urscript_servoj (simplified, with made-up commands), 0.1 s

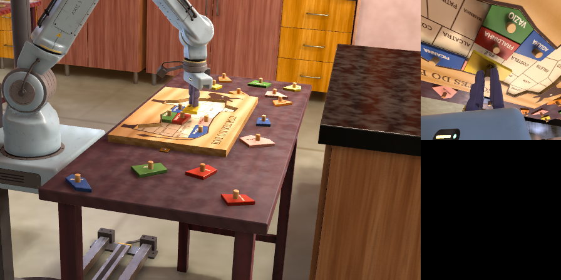R joints -11 25 24 115 -27 50 -9, 444 217 75, -1 0 -100, -63 78 1, 11. Torso joints 466. Base. Camera 849 -1406 575, -20 92 -35, 97 23 5
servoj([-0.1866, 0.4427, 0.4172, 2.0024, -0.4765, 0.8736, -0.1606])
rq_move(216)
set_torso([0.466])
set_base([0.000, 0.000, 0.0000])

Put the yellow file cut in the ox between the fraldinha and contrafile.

servoj([-0.1872, 0.4644, 0.4036, 2.0212, -0.4823, 0.8279, -0.1420])
rq_move(225)
